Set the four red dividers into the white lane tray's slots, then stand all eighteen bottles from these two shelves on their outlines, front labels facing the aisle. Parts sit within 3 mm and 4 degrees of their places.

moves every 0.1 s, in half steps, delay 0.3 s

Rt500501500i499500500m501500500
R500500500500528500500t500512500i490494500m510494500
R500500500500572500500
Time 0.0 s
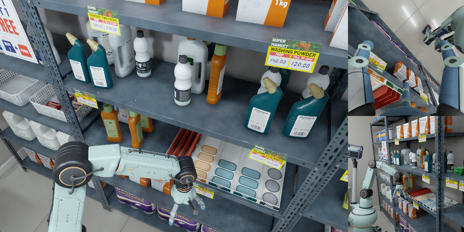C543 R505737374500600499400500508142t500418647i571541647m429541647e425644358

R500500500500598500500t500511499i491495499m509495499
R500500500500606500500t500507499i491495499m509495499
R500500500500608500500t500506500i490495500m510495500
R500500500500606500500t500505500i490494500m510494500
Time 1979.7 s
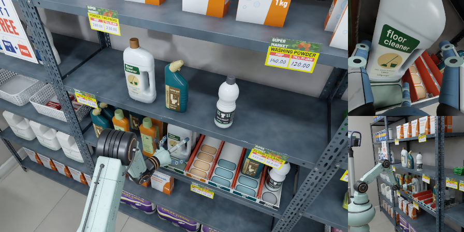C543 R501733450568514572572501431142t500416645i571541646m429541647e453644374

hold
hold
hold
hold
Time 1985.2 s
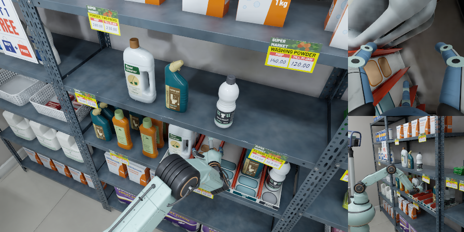C543 R537732451495518598585450513134t500425647i565537647m435537647e498653355

hold
R498500500
R498500502
R498500502
R498500502
hold
R498500500
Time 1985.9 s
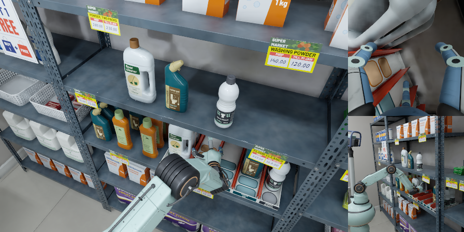C543 R537731452495518598585450513134t500425647i565537647m435537647e498653355

R498500500
hold
R498500502
hold
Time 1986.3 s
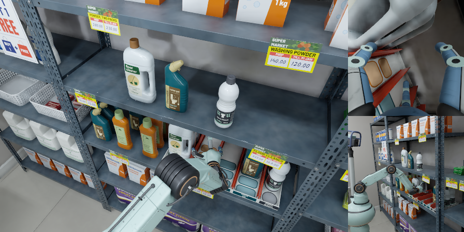C543 R537732452495518598585450513134t500425647i565537647m435537647e498653355

hold
R498500500
hold
R498500502
hold
R500500500
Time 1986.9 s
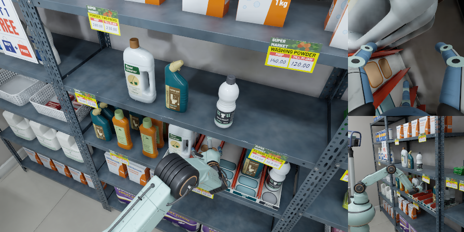C543 R536732452495518598585450513133t500425647i565537647m435537647e498653355

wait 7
R498500502
Rt500499499
hold
R498500502t500498499
hold
R496500502t500498500
hold
Rt500497500
hold
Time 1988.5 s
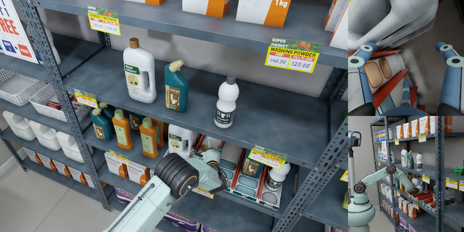C543 R536732452495518598585450513133t500426646i565537647m435537647e498653356

hold
R502500500
R506500499
R508500497
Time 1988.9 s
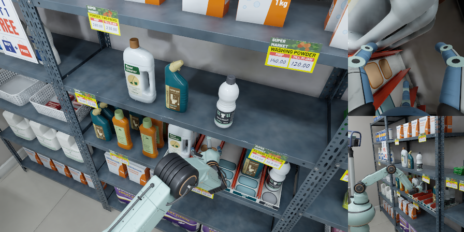C543 R535732452495518598585450513133t500425647i565537647m435537647e497653356

R508500497t500501500
hold
hold
hold
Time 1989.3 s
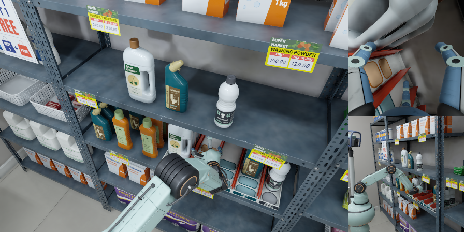C543 R537732452495518598585450513135t500423646i565537647m435537647e498653355

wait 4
R506496481500506502500
R515492459500514504500
R522490442501520506500
R528492433501526506500
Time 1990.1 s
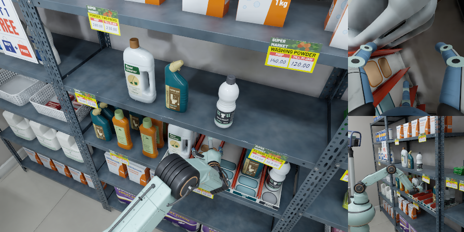C543 R537732452495518598585450513134t500425647i565537647m435537647e498653355

R535494433502530504500
R537496442502532502500
R538500444502534502500
R540500444502534502500
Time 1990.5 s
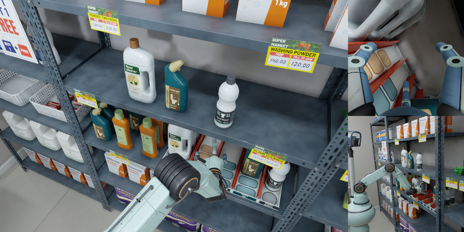C543 R541730442506517598588453503134t500425647i565537647m435537647e498647350

R540500446502534502500
R540498448502536502500
R541500452502534500500
R545502461502534500500
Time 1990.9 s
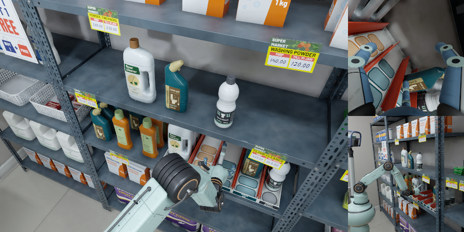C543 R551729427533516593587455478134t500425647i565537647m435537647e497642347

R551506473502534502500
R558508488502536500500
R562510501502536500500
R564512507502532500500
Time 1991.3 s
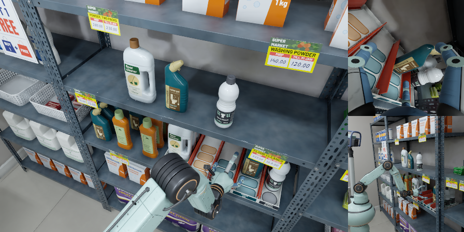C543 R561729416555515582578457455134t500425647i565537647m435537647e497641346

R561512509502526500500
R555510510502520500500
R546510507500512500500
R534508506
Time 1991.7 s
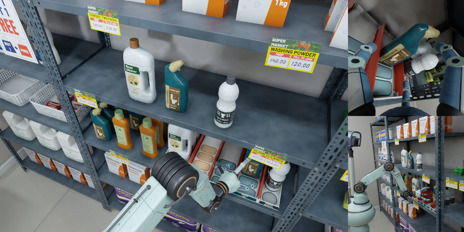C543 R575731415574514566565458436134t500425647i565538647m435537647e497645350

R520504502
hold
hold
hold
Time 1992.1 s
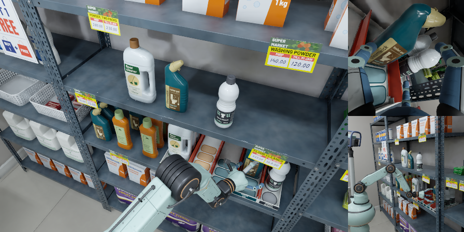C543 R586733416580514558558458430134t500425647i565537647m435537647e499651352

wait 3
R502500500
R504500500
R506500501
R506500503
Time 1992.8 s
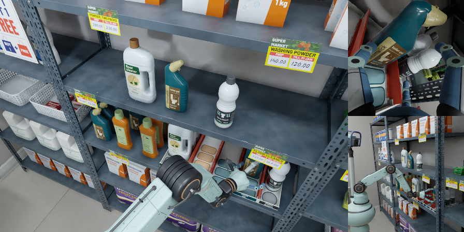C543 R586733416580514558558458430134t500425647i565537647m435537647e500651352

hold
R502500500
hold
R502500500
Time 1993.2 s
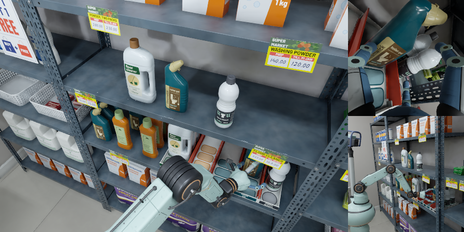C543 R588733416580514558558458430134t500425647i565537647m435537647e500652352

hold
R502500500
hold
R502500500
hold
R502502500t500501500
hold
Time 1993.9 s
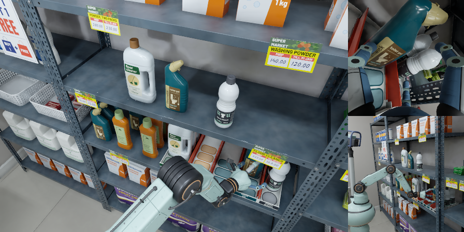C543 R588733416580514558558458430134t500425646i565537647m435537647e500652352

R502500500
hold
R502500500
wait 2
R498500500t500501501
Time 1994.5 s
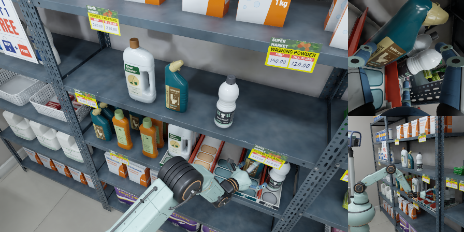C543 R589733416580514559558458430134t500425646i565537647m435537647e500652352

R494500499
R494500499
R494500499
Rt500499499
hold
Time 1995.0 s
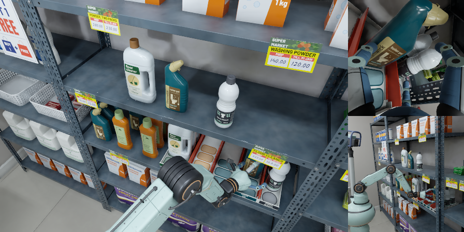C543 R588733416580514558558458430133t500426647i565537647m435537647e500652352

hold
hold
hold
hold
hold
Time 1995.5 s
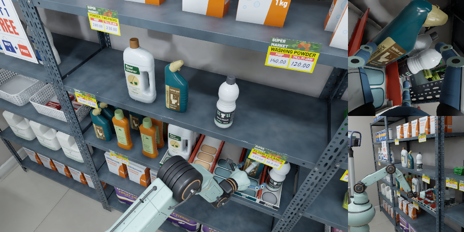C543 R587733416580514558558458430134t500425646i565537647m435537647e500652352

R503498490496502498500
R506496481491504493500
R513494473487506491500
R521492472485508488500
R528492479485506490500
R532494487487506493500
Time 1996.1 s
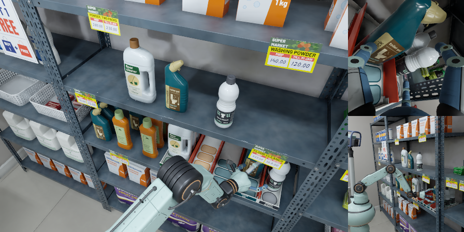C543 R588733413582514556555453431134t500425646i565537647m435537647e500651351

R529496493489504493500
R523496496492504495500
R512498497496502498500
hold
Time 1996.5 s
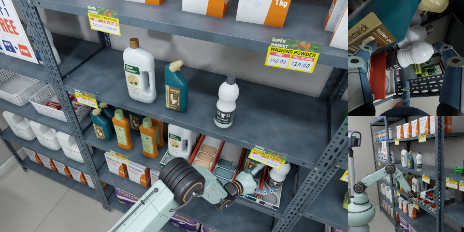C543 R595731409585513551548442434134t500425646i565537647m435537647e501651350

hold
R500500500
hold
R502500502
hold
R502500504
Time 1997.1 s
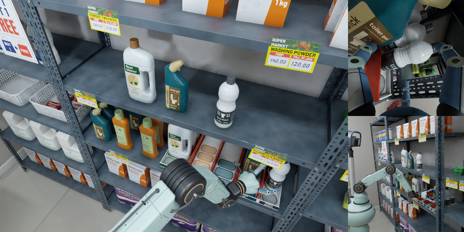C543 R597731409586513550547439436134t500425646i565537647m435537647e502652350

R504500504
hold
hold
R502498502
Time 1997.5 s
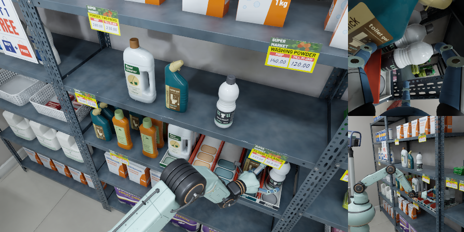C543 R598731409586513550547439436134t500425646i565537647m435537647e502652350

hold
R500500502
R500500502
R502500502t500500501
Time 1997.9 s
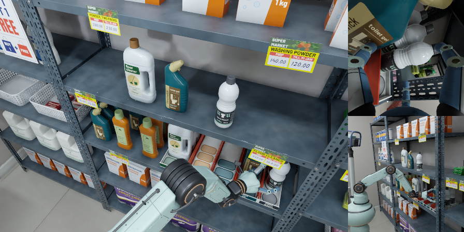C543 R598731409586513550547439436134t500425646i565537647m435537647e502652350

R502500502
Rt500501501
hold
R502500502
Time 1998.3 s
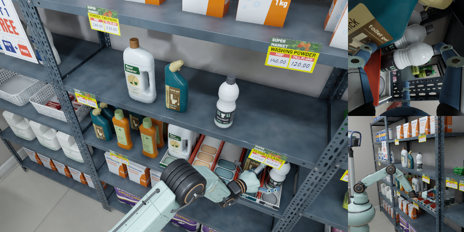C543 R598731410586513550547439436134t500425647i565537647m435537647e502653350

hold
R500500502t500500499
hold
R498500498
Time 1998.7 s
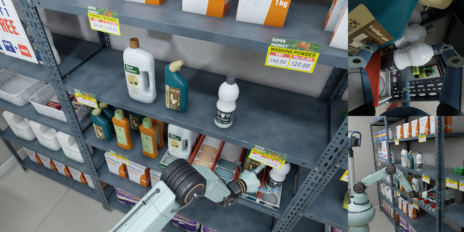C543 R598731410586513550547439436133t500425647i565537647m435537647e502653350

R497500494
R495500491
R495500493
hold
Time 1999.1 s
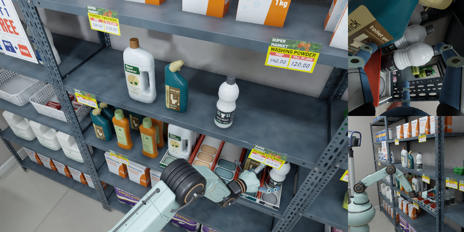C543 R598731410586513550547439436133t500425646i565537647m435537647e502653350

hold
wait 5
R490498495504496502500
R479498492511492507500
R469496489517486512500
